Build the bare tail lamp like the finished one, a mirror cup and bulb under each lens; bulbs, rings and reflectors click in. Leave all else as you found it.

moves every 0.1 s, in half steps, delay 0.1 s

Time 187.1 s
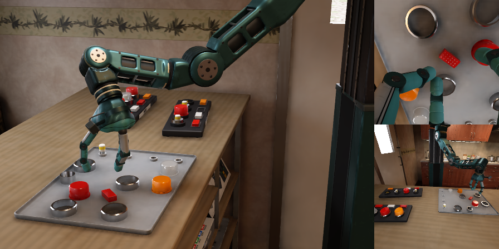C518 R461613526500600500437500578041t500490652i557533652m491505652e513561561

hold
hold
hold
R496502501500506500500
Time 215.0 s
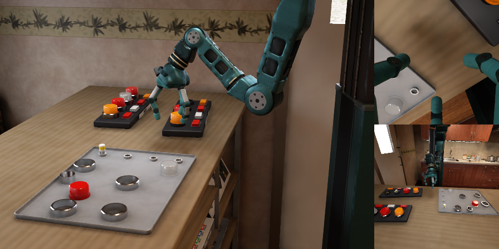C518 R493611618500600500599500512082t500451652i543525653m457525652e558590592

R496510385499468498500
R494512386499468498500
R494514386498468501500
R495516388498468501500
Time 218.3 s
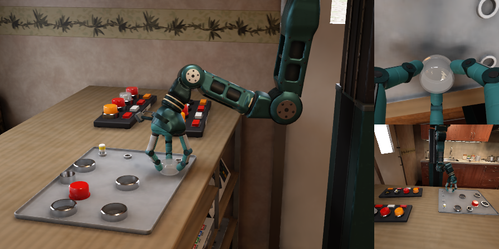C518 R491629570500600500584500555043t500471652i526515653m473515653e568592582

R500464514500504500500i485491494
R504460531500510500500m513493495
R505460554500518500500
R505464576500524500500i485491494
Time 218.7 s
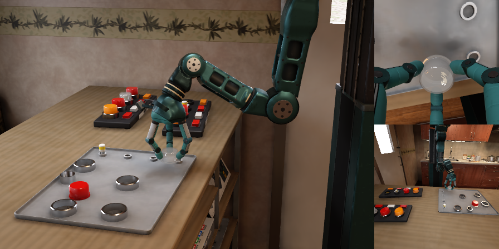C518 R491622574500600500586500551042t500471652i525515652m474515652e567592582

R506470592502530499500
R506478599502532499500
R506480604502532499500
R506480607500532500500
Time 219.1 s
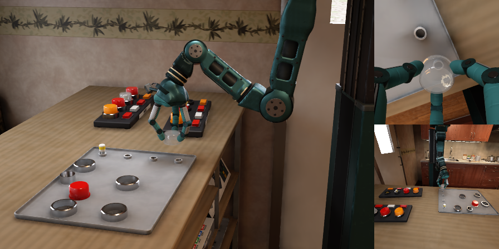C518 R492616594500600500595500531042t500471652i525515652m474515652e565592584

R506480607500532500500
R506480604502532499500
R506480604502530499500
R506480604502528499500
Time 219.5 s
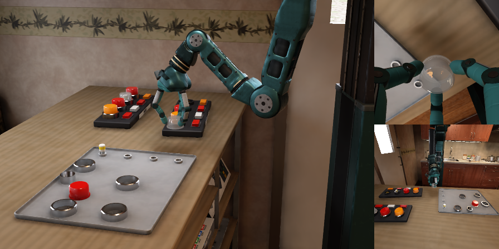C518 R494612616500600499600500508042t500471652i525515652m474515652e560591590

R508480605502528499500
R506480607502526499500
R505486605500524500500
R506490607500522500500
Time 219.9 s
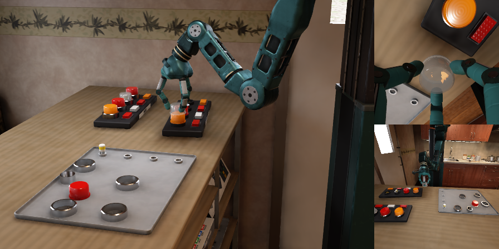C518 R495607639500600499599500488042t500471652i525515652m474515652e554588600

R508496605502522499500
R508498605502520499500
R506500607503518501500
R506498607501518502500i486490494m513493495
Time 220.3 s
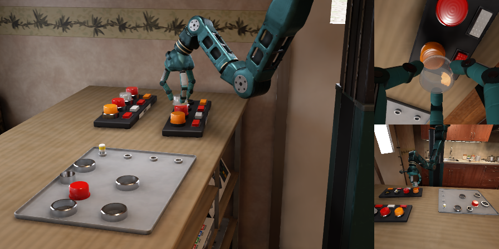C518 R497607661501600499596499473042t500471652i525515652m474515652e550583612

R508500605501516502500i486490494m513493495
R506500607502514499500i486490494m513493495
R506502607502514499500i486490494m513493495
R505506602503512501500i486490494m513493495
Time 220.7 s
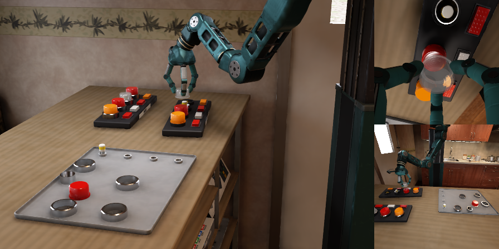C518 R498607684501600498592499462042t500471652i525515652m474515652e547575625

R507520587501510502500i486490494m513493495
R504532564501508502500i486490494m513493495
R502534539i486490494m513493495
R499526517i486490494m513493495
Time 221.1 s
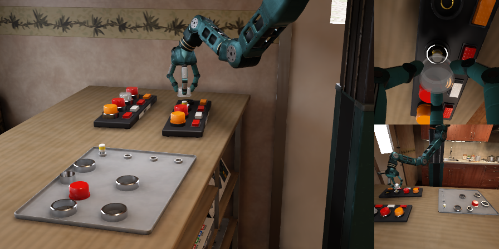C518 R499612701500600498589499455042t500471652i525515652m474515652e546566636

R499514503i486490494m513493495
R499506498i486490494m513493495
Ri486490494m513493495
Ri486490494m513493495
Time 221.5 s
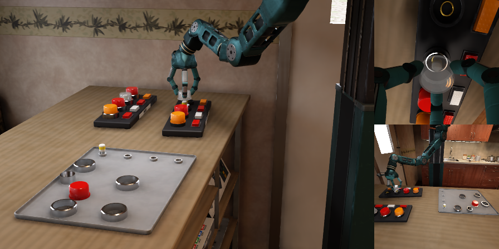C518 R499615702500600499589500455042t500471652i525515652m474515652e546565638

R500502500503500501500i486489494m513493495
R502514496512502507500i486489494m513493495
R505526489521502513500i486489494m513493495
R507530488521500513500i486489494m513493495
R504522492514500510500i486489494m513493495
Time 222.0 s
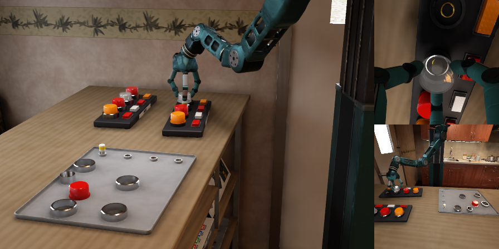C518 R500617702495600507589507455042t500471652i525515652m474515652e549571632

R500514500i486489494m513493495
R497508507i486489494m513493495
R496506508495500496500i486489494m513493495
R496506505491500494500i486489494m513493495
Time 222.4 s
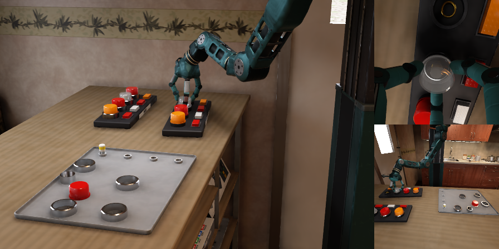C518 R500621702491599513588514456042t500471652i525515652m474515652e551574629

R497506502487500492500i486489494m513493495
R497504502486500490500i486489494m513493495
R498504504486500490500i486489494m513494495
R499504503488500493500i486489494m513494495
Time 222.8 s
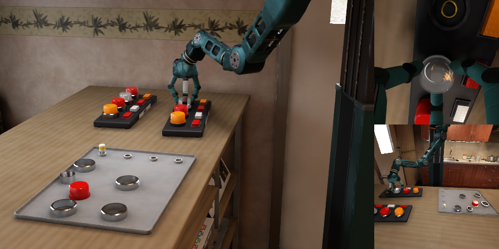C518 R499622702497600504589505455042t500471652i525515652m474515652e548569634

Ri486489494m513494495
Ri486489494m513494495
Ri486489494m513494495
Ri486489494m513494495
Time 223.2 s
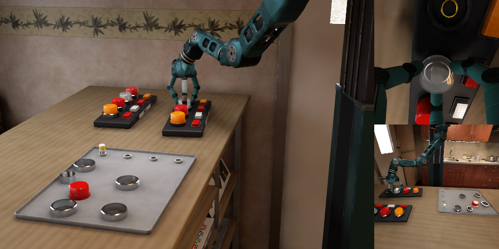C518 R499623703500600499589500455042t500471652i525515652m474515652e546566637

Rt500509497i490492496m510495497
Rt500503499i496497499m503498499
R500500500t500499500i501500500m499500500
Rt500499500i501501500
Rt500498500i502501500m499501500
R500498500t500498500i502501500m498501500
R500496500t500494500i505503500m495503500
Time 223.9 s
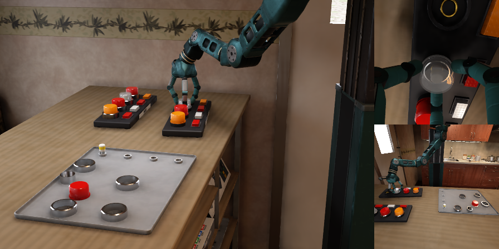C518 R499623702500600499589500455047t500469653i528516653m472516652e547566637

R500490500t500489500i509505500m491505500
R500484500t500487500i511506500m490506500
R500470500
R498458497
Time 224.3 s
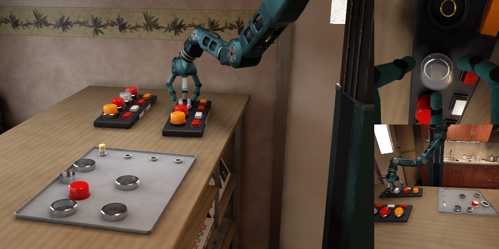C518 R499620702500600499589500455068t500457653i537521653m463521653e547566637

R488452479500496500500
R477452455499490498500
R464460431499486498500
R455470414500482500500
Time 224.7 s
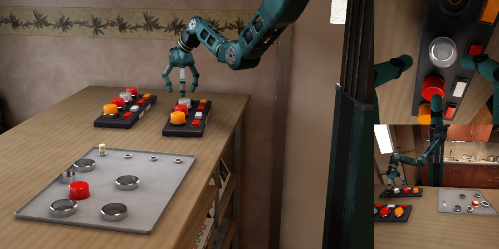C518 R496610696500600499591500459074t500454653i539523653m461523652e545567635

R453480404500480500500
R452486402500478500500
R450488403499478498500
R451488405497478499500
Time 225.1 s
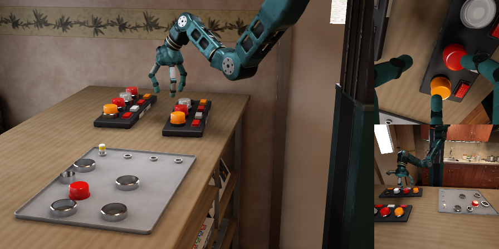C518 R486606676500600500596500473074t500454653i539523653m461523652e542573625

R451486405498478501500
R450488403498476501500
R450486403500476500500
R450486403499476498500
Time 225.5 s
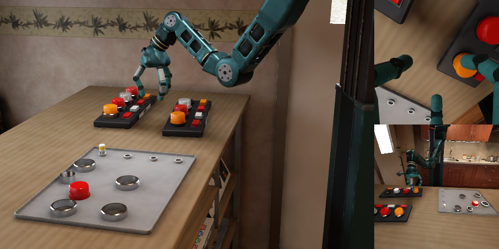C518 R475603656500600500599500490074t500454653i539523653m461523652e538576617

R450488403499476498500
R451488405498476501500
R451486405498474501500
R451486405500474500500
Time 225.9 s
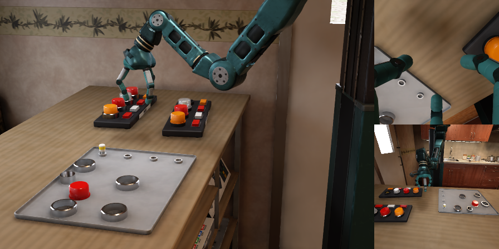C518 R465600635500600500600500507074t500454653i539523653m461523652e532576609

R451486405500476500500
R450488403498476501500
R450488403498476501500
R450486403498476501500
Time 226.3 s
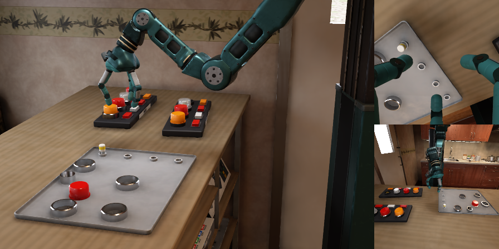C518 R455598615501600500597500526074t500454653i539523653m461523652e526574601

R451486405500478500500
R451486405500478500500
R451486405500478500500
R450486403499480503500
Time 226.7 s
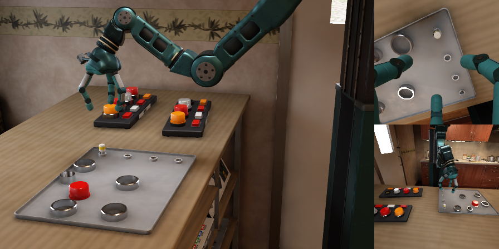C518 R444595594501600500591499542074t500454653i539523653m461523652e518569593

R450486403499480503500
R451486405498480501500
R451488405498482501500
R452492407500484500500
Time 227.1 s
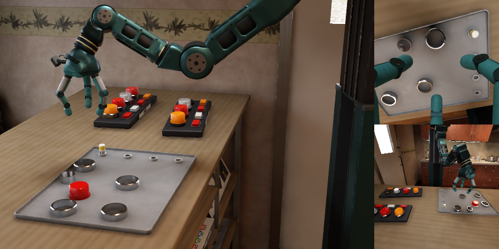C518 R434592574501600500584499555074t500454653i539523653m461523652e510561584

R458502415500484500500
R466512431499488503500
R478520457499494503500
R489520481498496501500
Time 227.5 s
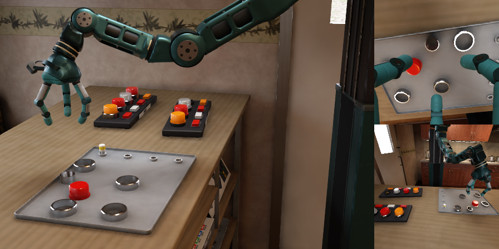C518 R425593557500600501578499563074t500454653i539523653m461523652e503552575

R497512495
hold
hold
hold
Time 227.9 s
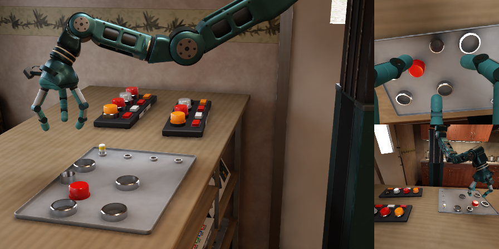C518 R424595556500600500577500564074t500454653i539523653m461523652e502550574

R500504500
R500514500e500514500
R501530502e500532500
R501544502e502544499
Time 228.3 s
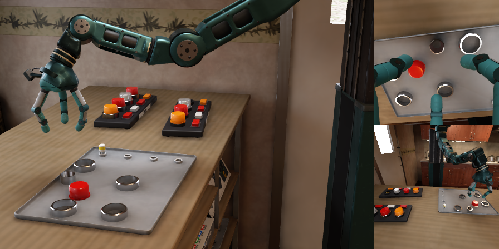C518 R425598556500600500577500564074t500454653i539523653m461523652e503551574

R498554501e502546499
R499556498e502546499
R500546500e502544499
R500538500e500542500
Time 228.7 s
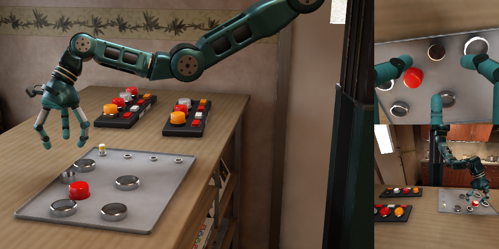C518 R425609556500600500577500563074t500454653i539523653m461523652e503561574

R500540500e500542500
R500540500e500542500
R500540500e500542500
R500536500e500542500
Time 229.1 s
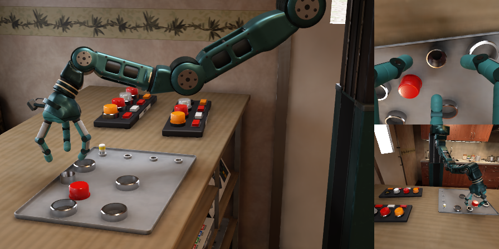C518 R425617556500600500577500564074t500454653i539523653m461523652e503570574

R500524500e499536498
hold
R500500500
hold
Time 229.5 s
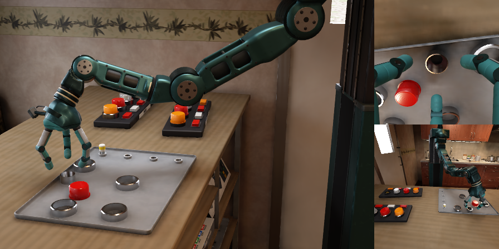C518 R424621556500600500577500563074t500454653i539523653m461523652e503577574

hold
hold
R500516500t500504500i497498500m503498500
R498528501t500505500i495497500m504498500
R498536501t500505500m504498500
